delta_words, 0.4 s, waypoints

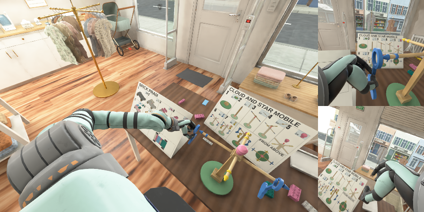R 487 310 108, -9 81 58, 67 -38 64, 22, tips 13 15 90, 14 63 91, 6 36 62. L 153 535 325, 61 66 -44, -60 2 -80, 0, tips 14 -29 91, 16 -45 92, 5 -37 56. Base. Head 42 44. Camera 750, -2 72 70, 100 3 0

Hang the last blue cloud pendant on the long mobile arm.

R right 1 open 1t500500500i500500500m500500500 L right 7 up 1 near 4 tipnear 1 tipright 2 open 1t501496498i500504498m500500500 B499499500 E500500
